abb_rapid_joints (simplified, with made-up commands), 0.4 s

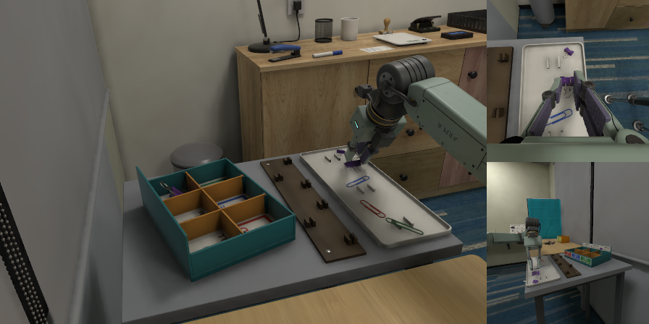R joints -48 82 73 133 78 73 10, 549 -233 43, -4 -57 -82, -100 8 0, 20. Torso joints 491. Base. Camera 991 464 441, -23 -86 -46, -96 28 -5
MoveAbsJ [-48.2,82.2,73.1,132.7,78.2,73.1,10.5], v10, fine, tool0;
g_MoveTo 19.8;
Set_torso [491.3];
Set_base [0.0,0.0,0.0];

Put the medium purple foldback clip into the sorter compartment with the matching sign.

g_MoveTo 0.3;
Set_base [-0.2,0.1,0.0];
